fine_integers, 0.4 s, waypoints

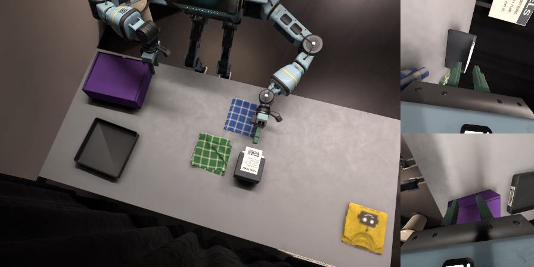R 524 -134 995, 20 1 -98, 98 1 20, 41. L 715 400 881, 98 -1 -18, 18 1 98, 28. Base. Camera 1114 299 2142, -28 -12 -95, -27 96 -4
52419,-13413,99461,20996,21320,2241,4082,71508,39962,88144,13337,13354,10988,2778,0,0,0

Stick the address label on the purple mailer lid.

52433,-13421,99447,20990,21320,2226,4082,76178,40386,87415,13391,13486,10862,1778,2,1,-1
